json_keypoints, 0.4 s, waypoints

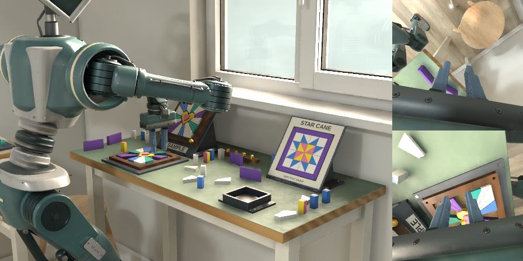R 340 -85 65, 1 1 -100, -99 16 -1, 28. L 290 398 154, 0 -1 -100, 80 60 -1, 28. Base. Camera -763 -1481 572, 65 72 -25, 74 -68 -2
{"right": {"points": [338.4, -86.3, 184.8, 363.2, -89.0, 65.0, 315.9, -81.3, 64.6]}, "left": {"points": [289.7, 399.2, 274.5, 308.5, 412.6, 154.3, 270.5, 383.8, 154.6]}, "base": [0.0, 0.0, 0.000]}

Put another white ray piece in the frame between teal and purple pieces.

{"right": {"points": [377.1, -167.6, 184.2, 398.9, -159.3, 64.1, 354.0, -176.2, 64.3]}, "left": {"points": [289.8, 399.2, 274.4, 308.7, 412.7, 154.3, 270.6, 383.8, 154.6]}, "base": [-0.2, 0.0, 0.000]}
